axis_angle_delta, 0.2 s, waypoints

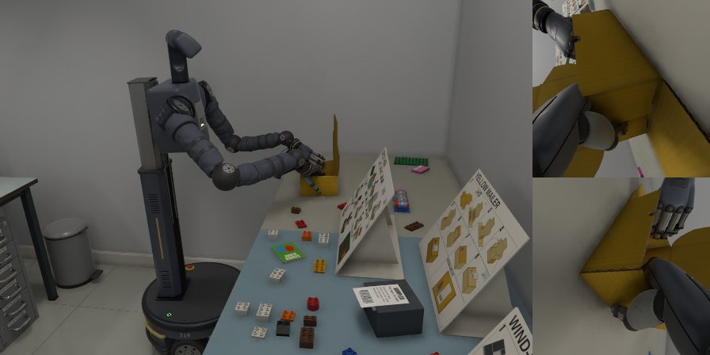R 601 -102 26, 51 -1 -86, 1 100 0, 5, tips 15 39 123, 21 58 124, 5 59 123, -12 59 121, -28 60 109. L 618 120 46, 85 0 -52, 0 100 -1, 0, tips 13 -46 121, 20 -57 125, 4 -57 125, -12 -56 122, -28 -54 109. Base. Camera 550 -1775 726, -9 93 -36, 100 8 -5

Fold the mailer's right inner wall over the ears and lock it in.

right position: 0.2 0.1 -0.7; rotation: 0.00 -1.00 0.05 8.2; gripper: 0.0; thumb: 0.3 2.3 -1.0; index: -0.1 -1.0 -0.4; middle: 0.0 -0.5 -0.2; ring: 0.0 -0.4 -0.2; little: 0.0 0.0 0.0
left position: 0.1 0.2 -1.9; rotation: 0.43 -0.87 -0.22 1.5; thumb: 0.8 -3.2 -2.1; index: 0.0 2.3 -1.1; middle: 0.0 1.2 -0.6; ring: 0.1 0.5 -0.2; little: 0.0 0.0 0.0
base: 0.0 0.0 0.0
